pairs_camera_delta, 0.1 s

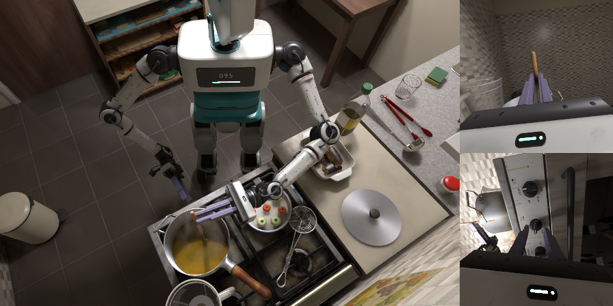R -190 198 1244, 50 75 -42, 26 33 91, 40. L -95 197 861, -91 27 -32, -40 -80 45, 11. Base. Camera 1978, -1 -48 -88

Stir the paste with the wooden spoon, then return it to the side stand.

R: position x=+0 y=+0 z=+0 | L: position x=-31 y=+12 z=-6 rotation rx=+0.0 ry=+0.7 rz=+1.2 grip=-11
